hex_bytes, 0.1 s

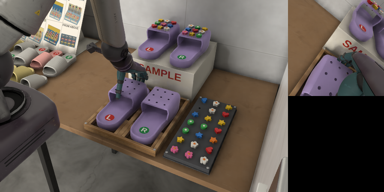R -59 593 852, -6 100 -1, 45 4 89, 96, tips 15 -18 120, 21 111 122, 4 111 123, -13 112 119, -28 109 99. Base. Camera 656, 0 59 80, 100 0 0

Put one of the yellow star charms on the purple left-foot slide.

8067FB7DB7F87EF800000800800800800800800800800800800800800800800800800800800
